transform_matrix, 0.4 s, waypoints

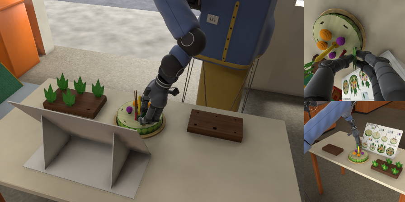R 818 -49 898, 8 -36 -93, 66 72 -22, 0, tips 0 -11 176, 15 11 178, -15 9 178. Base. Camera 1451 359 1542, -69 -41 -60, -52 85 2
matrix: -0.745 0.662 0.079 0.818 0.599 0.716 -0.359 -0.049 -0.294 -0.220 -0.930 0.898; gripper: 0.000; thumb: 0.000 -0.011 0.176; index: 0.015 0.011 0.178; middle: -0.015 0.009 0.178
base: 0.000 0.000 0.000

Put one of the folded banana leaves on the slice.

matrix: -0.745 0.662 0.079 0.818 0.599 0.716 -0.358 -0.048 -0.294 -0.220 -0.930 0.888; thumb: 0.000 0.003 0.170; index: 0.015 -0.004 0.172; middle: -0.015 -0.001 0.173
